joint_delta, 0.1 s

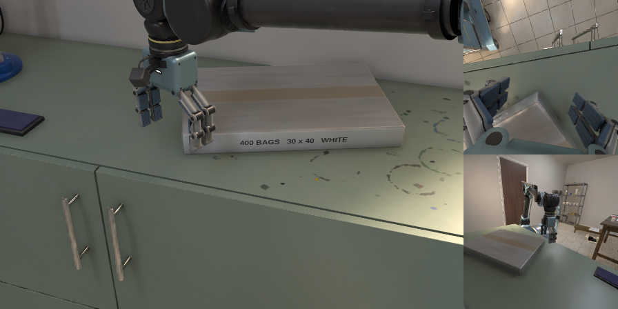R joints -66 32 101 -1 90 89, 584 727 51, 0 0 -100, 39 92 0, 120. Camera -199 339 549, 80 29 -53, 33 -94 -1

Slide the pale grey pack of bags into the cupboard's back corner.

R513503531500500487500
